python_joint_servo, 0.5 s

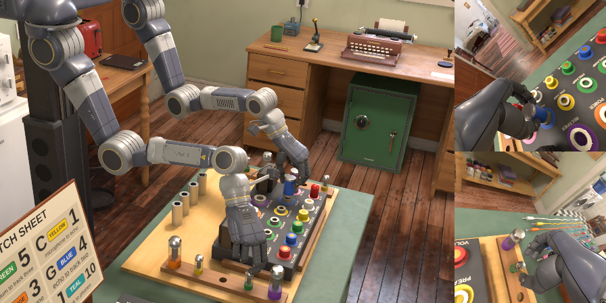R joints 0 37 4 59 -27 -71 44, 609 -297 941, 0 1 -100, 71 -71 -1, 34, tips 15 22 124, 24 71 125, 6 71 125, -10 41 66, -21 39 60. L joints -12 35 -5 67 -3 -66 11, 598 62 961, 1 0 -100, -99 13 -1, 24, tips 14 -28 124, 24 -67 125, 6 -67 125, -10 -43 56, -22 -42 51. Torso joints 710. Base. Camera 894 -1287 1754, -30 83 -46, 93 37 6
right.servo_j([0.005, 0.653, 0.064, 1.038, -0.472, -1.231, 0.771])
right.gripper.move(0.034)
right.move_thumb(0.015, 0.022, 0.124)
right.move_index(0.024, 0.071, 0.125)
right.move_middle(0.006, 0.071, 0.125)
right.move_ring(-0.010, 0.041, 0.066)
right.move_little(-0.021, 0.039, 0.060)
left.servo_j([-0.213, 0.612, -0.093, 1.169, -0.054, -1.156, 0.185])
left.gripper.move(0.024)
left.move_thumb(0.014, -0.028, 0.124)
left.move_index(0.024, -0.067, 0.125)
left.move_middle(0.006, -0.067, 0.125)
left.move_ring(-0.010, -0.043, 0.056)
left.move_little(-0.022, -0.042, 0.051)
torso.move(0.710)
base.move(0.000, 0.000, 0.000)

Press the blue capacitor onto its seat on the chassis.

right.servo_j([0.005, 0.655, 0.064, 1.035, -0.473, -1.231, 0.771])
right.gripper.move(0.033)
left.servo_j([-0.211, 0.604, -0.093, 1.153, -0.054, -1.138, 0.184])
left.gripper.move(0.008)
left.move_thumb(0.017, -0.058, 0.112)
left.move_index(0.021, -0.053, 0.120)
left.move_middle(0.006, -0.051, 0.119)
left.move_ring(-0.010, -0.043, 0.057)
left.move_little(-0.022, -0.041, 0.051)
base.move(0.000, 0.000, -0.001)
